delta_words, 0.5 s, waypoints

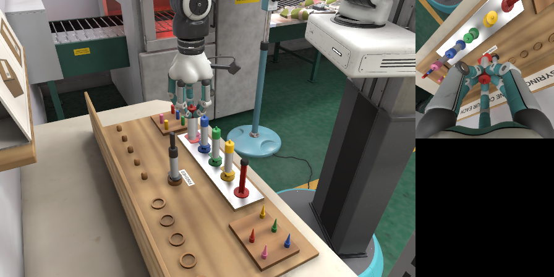R -35 375 672, -1 100 0, -89 -1 -46, 17, tips 0 -16 146, 15 -5 145, 10 13 145, -10 14 146, -16 -5 146. Base. Camera 588, 1 56 83, 100 -1 0

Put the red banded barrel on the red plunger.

R right 108 up 24 near 103 tipright 1 close 15t500514491i480506487m487483487r512481486l520505487 B500500500
